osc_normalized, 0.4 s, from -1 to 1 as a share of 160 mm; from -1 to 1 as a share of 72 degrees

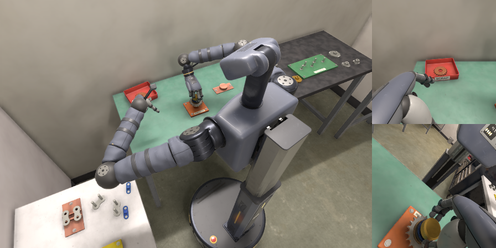R 478 -85 99, 0 1 -100, -99 12 0, 44, tips 15 17 124, 24 76 125, 6 76 125, -10 40 66, -21 39 60. L 508 196 180, 10 -52 -85, -98 -18 0, 96, tips 15 12 123, 24 -106 124, 6 -106 126, -10 -40 66, -21 -39 59. Base. Camera -281 502 1031, 52 -35 -78, -58 -81 -3

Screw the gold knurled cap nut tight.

[0.002, 0.000, 0.000, 0.001, 0.004, 0.478, 0.29, -0.004, 0.028, 0.002, 0.000, -0.023, 0.000, 0.000, -0.028, 0.000, 0.000, 0.000, 0.000, 0.000, 0.000, 0.000, 0.000, 0.000, 0.000, 0.000, 0.000, 0.000, -1.00, 0.000, 0.000, 0.000, 0.000, 0.000, 0.000, 0.000, 0.000, 0.000, 0.000, 0.000, 0.000, 0.000, 0.000, 0.000, 0.000, 0.000, 0.000]
